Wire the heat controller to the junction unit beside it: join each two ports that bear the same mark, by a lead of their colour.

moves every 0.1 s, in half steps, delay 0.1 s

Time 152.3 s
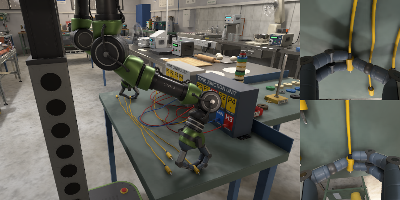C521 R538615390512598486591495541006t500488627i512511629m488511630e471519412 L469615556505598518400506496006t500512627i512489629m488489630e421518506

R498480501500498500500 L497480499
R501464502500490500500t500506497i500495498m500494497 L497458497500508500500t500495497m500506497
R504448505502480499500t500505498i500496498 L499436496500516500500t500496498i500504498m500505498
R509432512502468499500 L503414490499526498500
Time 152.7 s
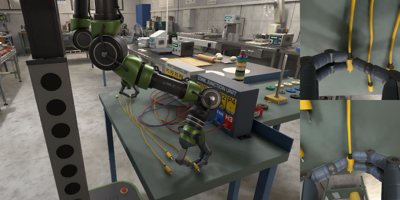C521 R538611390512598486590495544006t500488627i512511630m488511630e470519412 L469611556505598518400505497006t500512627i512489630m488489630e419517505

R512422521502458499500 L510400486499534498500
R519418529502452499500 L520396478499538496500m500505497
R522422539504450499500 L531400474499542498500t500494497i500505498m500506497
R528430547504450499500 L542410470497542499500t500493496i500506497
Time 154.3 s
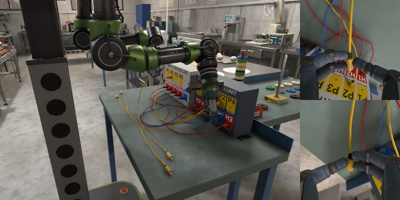C521 R559580427516598510503489599006t500488628i512511630m488511630e469518409 L509573536520598502435511576007t500512628i512489630m488489631e422518513

R537500555504450499500 L585516482499540496500
R536502547504452499500 L579522491497540497500i500505497m500506497
R533506539504454499500 L573526497497538497500t500494497i500506497
R528506530504460499500 L560526502497534499500t500493496i500507496m500507496
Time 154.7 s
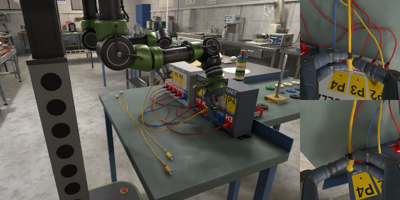C521 R566580436512598516475488596006t500488628i512511630m488511630e474519411 L523577533520598496455513588007t500512628i512489630m488489631e432519514

R522506520504466499500 L547524506499528498500t500492496
R515504512502474499500 L534520507499520498500m500508496
R511502507502482499500 L522516507499514498500t500495498i500505497m500505497
L512508504499508498500
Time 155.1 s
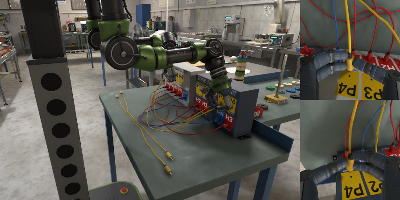C521 R569582439509598519457486589006t500488628i512511630m488511630e476519412 L531581533520598492469514594006t500512628i512489630m488489631e439518514

hold
R498500501499498498500
hold
hold
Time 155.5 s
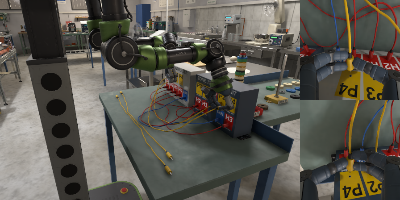C521 R570582440509598520455486588006t500488628i512511630m488511630e477519412 L532582534520598492472514595007t500512628i512489630m488489631e440518514

hold
R504504501500498500500t500509494i500493496m500491495 L503504501500502500500t500490494i500508495m500509495
R510508503501498502500t500514491i500489494m500488493 L508508504t500486490i500512492m500512493
R517512505501496502500t500514491m500487493 L515512507500504500500
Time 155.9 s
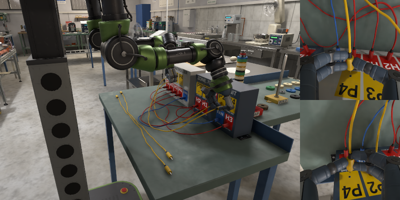C521 R570582440509598520454487588006t500489627i512511630m488511630e477519412 L532582534520598491472514595006t500512628i512489630m488489631e440518514

R519512506 L520512508500504500500i500512493m500513492
R520510508i500488494 L520508510
R520504508500498500500 L518506508500502500500
R517502507 L518502508
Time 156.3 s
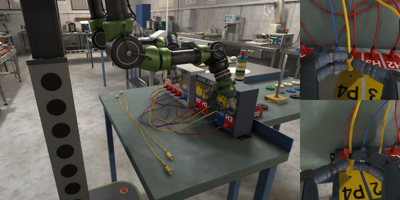C521 R574584441508598520453486587004t500490627i512511630m488512631e480518414 L536584535520598491474514595004t500510626i512489630m488489631e443518515

R515498507 L517500507
R515498507 L515498507
R515498507 L515498505
R515498507 L515498505
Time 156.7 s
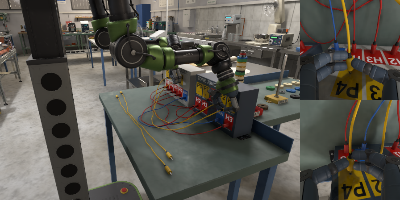C521 R577584442508598520452486587004t500490627i512511630m488511631e483518415 L539584537520598491474514596004t500510626i512489630m488489631e446518515

R515498507 L517498505
R517498507t500514491i500487492m500485491 L517498507
R520498508t500515489i500485491m500484490 L518498508t500486491i500514492m500515491
R520500508t500517487i500484490m500482489 L520498510t500484489i500516491m500516490
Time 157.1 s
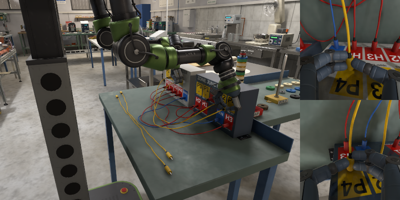C521 R579584443507598520452486587004t500490626i512511630m488512631e486518416 L541584537520598491474514596004t500510626i512489630m488489631e449517516

R522498509t500517487i500483489 L522498509t500483487i500517489m500518488
R527498511 L525498510
R530496513m500481488 L525498510
R525498510 L525498510t500483488
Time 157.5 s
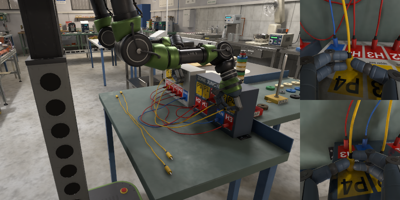C521 R580585443507598520452486587003t500491625i512511630m488512631e488517417 L542584538519598491474514596004t500510625i512489630m488489631e452517516

R522498509 L524496508
R515498505 L517496505
R505498502 L507496502
R500498500 L500496500
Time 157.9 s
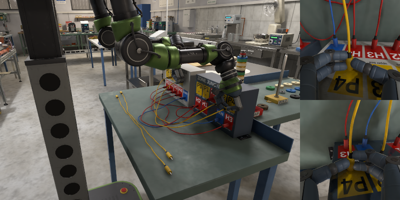C521 R580584443507598520452486587003t500491625i512511630m488512631e489517417 L542584538520598491474514596004t500510625i512489630m488489631e452516516

R495498498 L497498497
R495498498 L495496498
hold
hold
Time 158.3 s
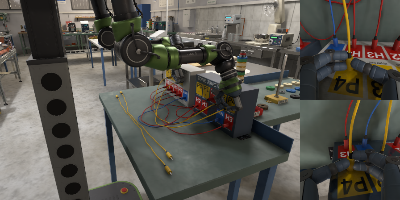C521 R580584443508598520452486587003t500491625i512511630m488512631e487518416 L542584538520598491474514596004t500510625i512489630m488489631e450517516

hold
Rt500514491i500485491m500484490
Rt500511494i500488493m500486492 L497498499
R495498498
Rt500512493
hold
Rt500514491i500486492m500485491 Lt500484489i500516490m500517489
Rt500516489i500484490m500483489 Lt500486491i500514492m500515491
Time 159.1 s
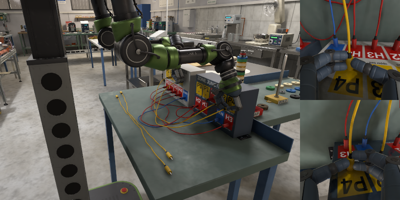C521 R580584443508598520452486587004t500491626i512511631m488512631e487518416 L542584538520598491474514596004t500510625i512489630m488489631e450517516

Rt500517487i500483489m500481488 Lt500488493i500513493m500514492
hold
Lt500489493i500512493m500513492
Rt500511493i500489493m500487492 L497498499t500493496i500507495m500508495
Rt500499500i500500498m500499497 Lt500503501i500498498m500499498
Rt500489503i500508500m500507499 Lt500510504i500492500m500492500
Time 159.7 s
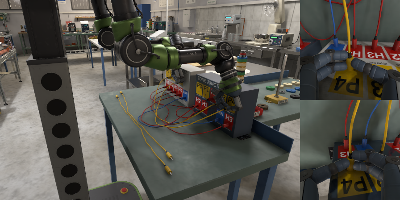C521 R580584443508598520452486587004t500491626i512511631m488512631e487518416 L542584538520598491474514596005t500510626i512488631m488489631e450517516

Rt500488504i500509500m500509500 Lt500511504i500492500m500491500
Rt500488503i500509500m500509500 Lt500510503i500493501
Rt500495501i500504500m500504500 Lt500504501
Rt500499500i500501500 Li500499500m500499500
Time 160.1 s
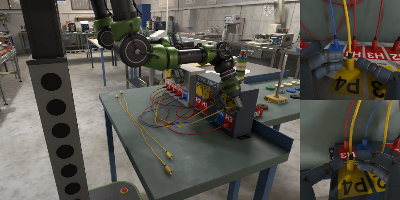C521 R579584443508598520452486587025t500478629i512520630m488520630e486518416 L542584538520598491474514596024t500522630i512480631m488480631e450517516

Rt500501500m500499500 Lt500499500
hold
Rt500501500
hold
R497496499 L497498499
R487490494500502500500 L486490497500498500500
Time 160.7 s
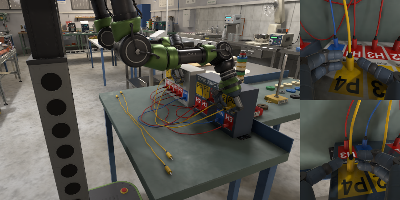C521 R579584443508598520452486587024t500479629i512520630m488520630e486518416 L542584538520598491474514596024t500521630i512480631m488480631e450517516

R475480490500508500500 L473480495500494500500
R460474484500518500500 L456474495503484501500
R448474480498528501500 L444474497503472501500
R441478477498538501500 L429478504501462502500
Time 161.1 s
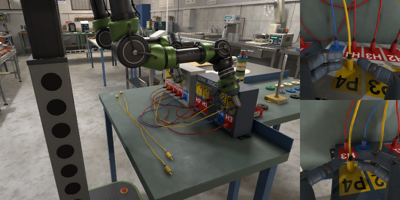C521 R577582442508598520456486588024t500479629i512520630m488520630e483518415 L539582537520598492471514595024t500521630i512480631m488480631e447517515

R433484473496546501500 L419484512501454502500
R428490471496550501500 L409490520501452502500
R425496470496550501500 L402498529501450504500
R422504466496550501500 L396506535501450504500
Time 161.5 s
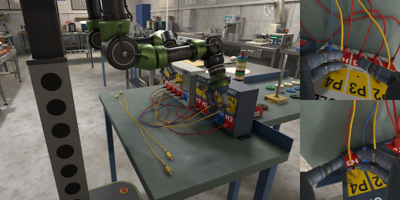C521 R567579438512598516478487597024t500479629i512520630m488520630e476519412 L527579539521598497450513585024t500521630i512480631m488480631e438518514

R420512467496550501500 L392512541501450504500
R419518465496550501500 L389518546503450503500
R419524465496550501500 L389524551503450503500
R421530465496550501500 L388530555503452503500
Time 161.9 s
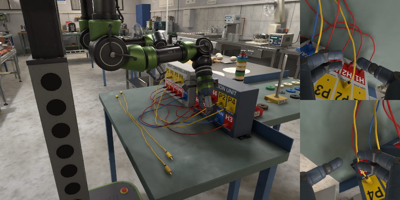C521 R554581432516598510506489599024t500479629i512520630m488520630e468518408 L509581545519598504427511568024t500521630i512480631m488480631e427518513

R421534465496550501500 L387534558501452504500
R423538464498550501500 L388538560501450504500
R423542464498550501500 L389542559503450503500
R426544465496552501500 L393544558503450503500
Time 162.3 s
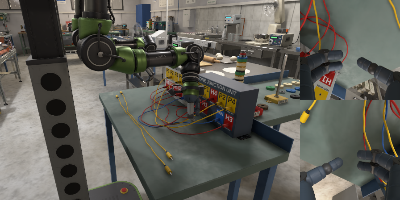C521 R541586426517598503534491594024t500479629i512520630m488520630e460517405 L491586555516598509411510545024t500521630i512480631m488480631e420518508

R430546466496552501500 L397546556503450503500
R435546466496550501500 L401548555503450503500
R438550465496550501500 L406548553503450503500
R444548467498550501500 L416548549503450503500
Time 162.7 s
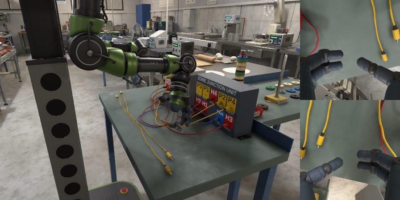C521 R530593421517598496560493580024t500479629i512520630m488520630e454516402 L474594565511598514402508519024t500521630i512480631m488480631e418517503

R449548470498550501500 L423546545503452503500
R456546471498550501500 L433546537501452504500
R461542476496546501500 L443542531501454504500
R471536479496542501500 L457536522501460504500
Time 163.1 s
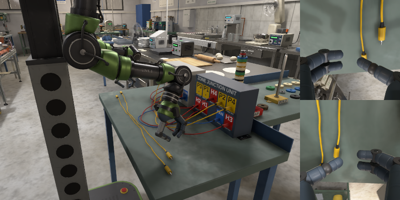C521 R521602415515598490580494560024t500479629i512520630m488520630e451515403 L461601573505598517401507491024t500521630i512480631m488480631e423517502

R479528482498534501500 L469528515503466503500
R486522486498526501500 L480520509503474501500
R492514490500518500500 L487514505501482502500
R496508495 L492508501500488500500
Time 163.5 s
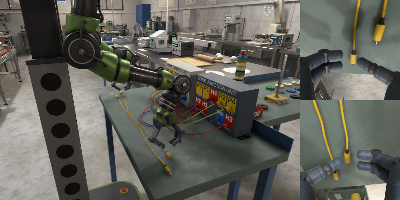C521 R517607412512598486591495542024t500479629i512520630m488520630e451515404 L455607576500598519405506470024t500521630i512480631m488480631e426518505

R497504499500506500500
R497500499
hold
hold
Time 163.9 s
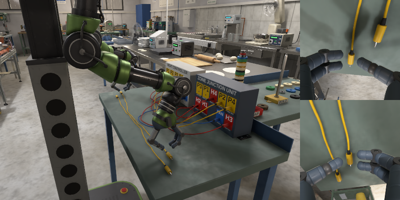C521 R516608412511598485593495537024t500479629i512520630m488520630e451516405 L454608576499598519406506465024t500521630i512480631m488480631e427518506

hold
hold
R500500500
R502502499
R503502501
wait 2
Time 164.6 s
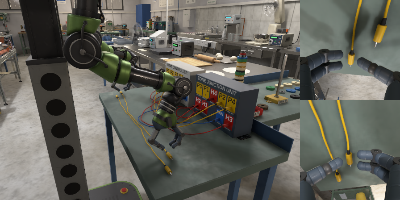C521 R517608412511598485593495537024t500479629i512520630m488520630e452516405 L454608576499598519406506466024t500521630i512480631m488480631e427518506

hold
R499500496 L497500503
R500502494500498500500 L496504506500502500500
R501508491 L495508508
R500516489499496498500 L495516508
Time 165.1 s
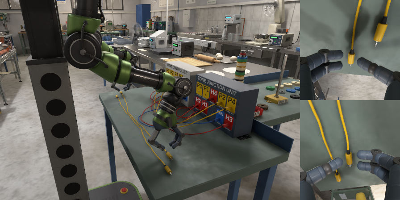C521 R517608411511598485593495538024t500479629i512520630m488520630e452516405 L454608577499598519406506466024t500521630i512480631m488480631e427518506

R503522490 L495522508
R503528490 L495528508
R502528493500500500500 L494530506
R502526493 L496526506
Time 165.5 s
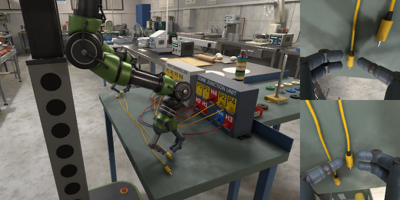C521 R517612410512598485592495539024t500479629i512520630m488520630e453516406 L453612578499598519406506466024t500521630i512480631m488480631e429518508

R501518496 L499518504
hold
L500506500
hold
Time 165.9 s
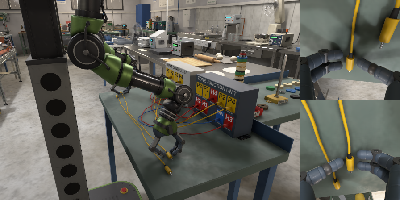C521 R517614409512598485592495539023t500480628i512520630m488520630e454516406 L452614579499598519406505466023t500520628i512480631m488480631e430518509

Rt500498502
Lt500502502
Rt500503502i500495501m500495501 Lt500497501i500505500m500505500
hold
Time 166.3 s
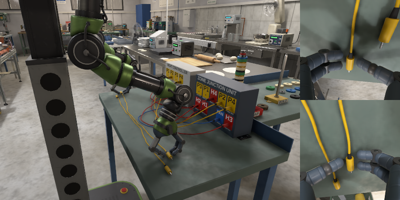C521 R517615409511598485592495539023t500480628i512520630m488520630e454516407 L452614579499598519406505466023t500520628i512480631m488480631e430518509

Rt500503501m500495500 Lt500497501i500505500m500505500
Rt500504501i500495500m500494499 Lt500497501i500505500m500505500
Rt500504501i500495500m500494499 Lt500497501i500505500m500505500
Ri500495500m500495500 Lt500497502m500505500
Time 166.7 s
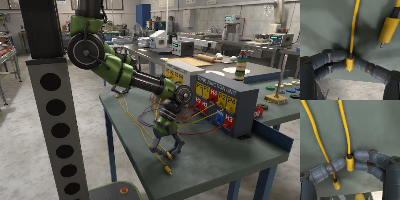C521 R517615409512598485592495539011t500485628i512514630m488513631e454516407 L452615579499598519406505466012t500515628i512486630m488486631e430518510

Rt500498501i500496500m500501500 Lt500502502i500504501m500502500
Rt500500501i500499500m500499499 Lt500498499i500502499m500502498
Rt500504498i500498498m500495497 Lt500495496i500504497m500505496
Rt500508496i500496497m500492496 Lt500491494i500506496m500507495
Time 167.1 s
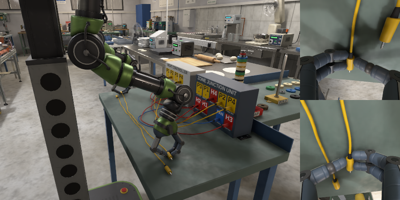C521 R517615409512598485592495539009t500486628i512511630m488512631e454516407 L452614579499598519406506466009t500514628i512489630m488488631e430518509

Rt500509495i500494497m500492496 Lt500492496m500506497
hold
hold
R500492500 L499492498m500506497
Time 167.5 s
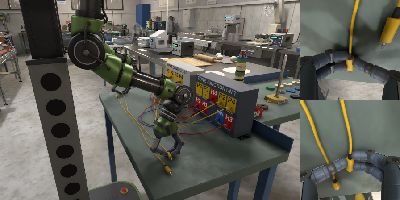C521 R518615409512598485592495539006t500488627i512511629m488511630e454516407 L452615579499598519406506466006t500512627i512489629m488489630e430518510

R500482500500498500500 L499480498500502500500
R503466501501492497500t500506497i500495498m500494497 L504460499500508500500t500495498i500505498m500505498
R506454506502482495500t500504498i500496498 L508442499500518500500t500496498i500504498m500504498
R510440516506470494500 L518424496500528500500
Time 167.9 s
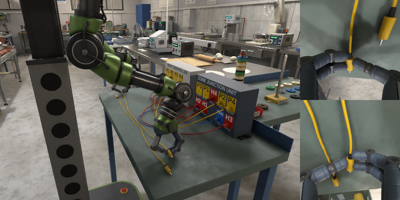C521 R518612409513598486591494541006t500488627i512511630m488511630e453516406 L453611579500598519405506468007t500513627i512489630m488489630e429518508

R514432527507462491500 L527412492499536498500t500496498
R519428540507456491500t500505498m500495498 L540408486499540498500t500495498m500505498
R521430552509454490500 L548408481499542498500i500505498
R525434563510454492500 L559416475499544498500t500493496i500506497m500506497
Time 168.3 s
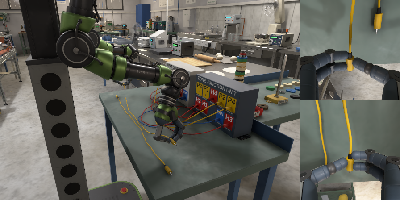C521 R521601414520598493580488559006t500488628i512511630m488511630e448514403 L458597578504598518401506488007t500513628i512489630m488489630e425518503

R526440573510454492500 L565422468497544497500t500492496i500507497m500507497
R528446583508454493500 L572432463497546497500
R529450592509452495500 L579438459497546497500
R530454600507452495500 L584446455499546498500i500507496
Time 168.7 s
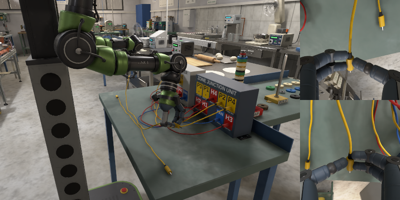C521 R525591427524597503561482577006t500488628i512511630m488511631e448514398 L469584573509598516401507513006t500512628i512489630m488489630e421517501

R532458606508452497500 L589452453499546496500
R532464612506452498500 L593460452499546496500
R532470614506452500500 L597466450497546497500
R533474616504452501500 L598474448497546497500
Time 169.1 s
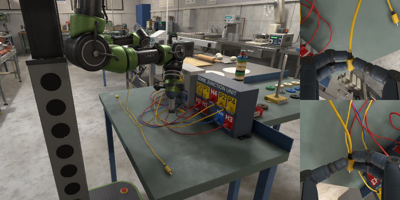C521 R530584444524596513538478590006t500488628i512511630m488511631e457516398 L484577565514598512408508538006t500512628i512489630m488489631e419517505

R535478615502452499500 L598480448497546497500
R535482615502454499500 L596488448497548497500
R534486611500452500500 L595492451499548496500
R534490607498452501500 L592500454499548496500t500494497i500506497m500506497
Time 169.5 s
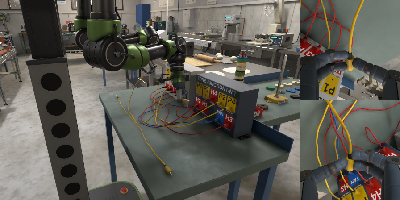C521 R536581464519596520513477597006t500488628i512511630m488511631e468518405 L500574556517598506421510561006t500512628i512489630m488489631e423518510

R532492601496452499500 L589506457499548496500t500495498
R531496593495454498500 L582512462497548497500
R532500584495454498500 L576518468497548497500
R531504569495456498500 L566522476497546497500i500505497m500505497
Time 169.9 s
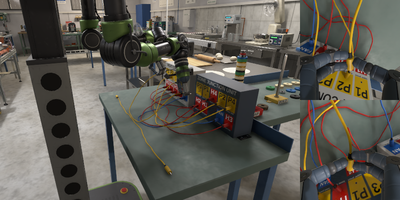C521 R542580480513597522486480597006t500488628i512511630m488511631e478518416 L515575549520598501441511580006t500513628i512489630m488489631e430519513

R529504558495456498500 L555526482499544496500
R524506542494462496500 L543524489499538496500t500493496i500506496m500506497
R519506529494468496500 L532524495499534496500t500495497i500505497m500505498
R512506517494476496500 L521518499499526498500
